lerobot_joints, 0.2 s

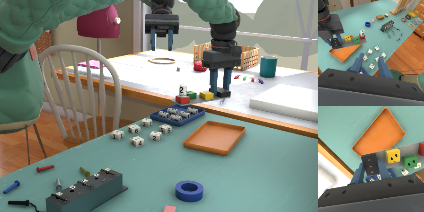R joints -41 134 34 113 115 -65 117, 709 -323 880, 1 0 -100, -95 -30 -1, 37. L joints 108 28 -95 119 122 -37 -23, 557 -191 993, -17 -75 -64, -98 22 0, 42. Torso joints 467. Camera 260 -1399 1193, 22 93 -30, 97 -23 2
{"right_j1.pos": -40.7, "right_j2.pos": 133.7, "right_j3.pos": 33.9, "right_j4.pos": 112.9, "right_j5.pos": 114.8, "right_j6.pos": -64.6, "right_j7.pos": 117.2, "right_grip.pos": 34, "left_j1.pos": 107.7, "left_j2.pos": 28.2, "left_j3.pos": -95.4, "left_j4.pos": 119.0, "left_j5.pos": 121.9, "left_j6.pos": -36.8, "left_j7.pos": -22.5, "left_grip.pos": 38, "t1.pos": 466.6}

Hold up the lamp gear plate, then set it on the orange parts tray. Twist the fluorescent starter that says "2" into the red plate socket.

{"right_j1.pos": -43.5, "right_j2.pos": 133.1, "right_j3.pos": 35.6, "right_j4.pos": 112.3, "right_j5.pos": 112.5, "right_j6.pos": -64.6, "right_j7.pos": 102.6, "right_grip.pos": 0, "left_j1.pos": 107.5, "left_j2.pos": 34.6, "left_j3.pos": -93.3, "left_j4.pos": 122.9, "left_j5.pos": 123.7, "left_j6.pos": -40.1, "left_j7.pos": -24.2, "left_grip.pos": 38, "t1.pos": 465.6}
